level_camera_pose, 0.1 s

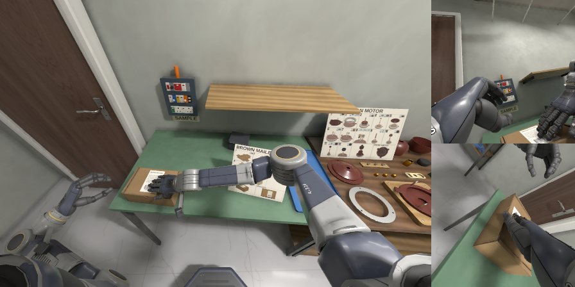R -194 615 331, -1 95 31, -99 -4 12, 33, tips 55 104 74, 24 147 93, 2 156 98, -18 145 97, -39 121 88. L -407 484 290, 69 36 63, -3 88 -47, 27, tips 15 -26 124, 21 -68 125, 4 -68 126, -12 -68 121, -27 -71 109. Base. Head 0 43. Camera 671, 0 68 73, 100 0 0
R451654333499595531401496512033t500500500i500500500m500500500r500500500l500500500 L398621323569536563497588453027t500500500i500500500m500500500r500500500l500500500 B500500500 E500500

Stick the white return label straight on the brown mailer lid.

R453646333504595530401500512029i504497504m503497504l499502497 L398621323569536563498588453027r500501500
